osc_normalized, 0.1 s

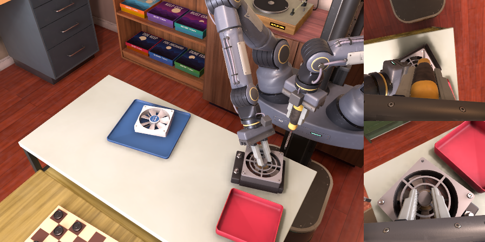R 441 -56 82, 31 56 -77, 87 -49 0, 24. L 367 -12 242, -1 0 -100, 33 94 0, 31. Base. Camera 1164 60 963, -60 -36 -72, -51 86 0

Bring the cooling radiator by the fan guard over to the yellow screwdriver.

[0.000, 0.000, 0.000, 0.000, 0.000, 0.000, 0.82, 0.003, -0.009, -0.013, 0.003, 0.002, -0.039, 0.70, 0.000, 0.000, 0.000]
